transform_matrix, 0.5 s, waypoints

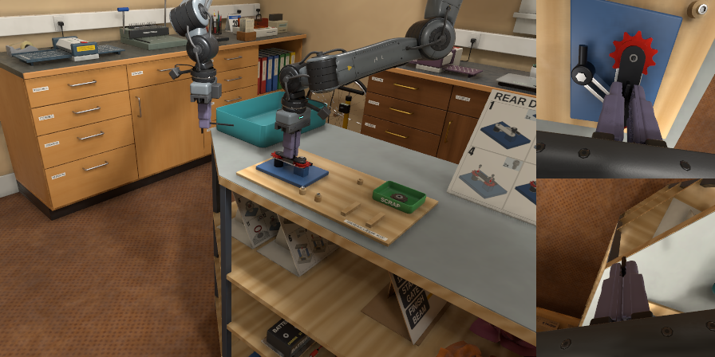R 490 -225 992, 0 0 -100, -85 -52 0, 4. L 380 1 940, 0 0 -100, 100 -1 0, 11. Base. Camera 1254 641 1409, -69 -56 -46, -65 76 4
right matrix: 0.522 -0.853 0.001 0.490 -0.853 -0.522 0.004 -0.225 -0.003 -0.003 -1.000 0.992; gripper: 0.004
left matrix: 0.008 1.000 0.003 0.380 1.000 -0.008 -0.001 0.001 -0.001 0.003 -1.000 0.940; gripper: 0.011
base: 0.000 0.000 0.000

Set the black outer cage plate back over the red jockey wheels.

right gripper: 0.000
left matrix: -0.001 1.000 0.003 0.381 1.000 0.001 0.000 0.003 0.000 0.003 -1.000 0.951; gripper: 0.017
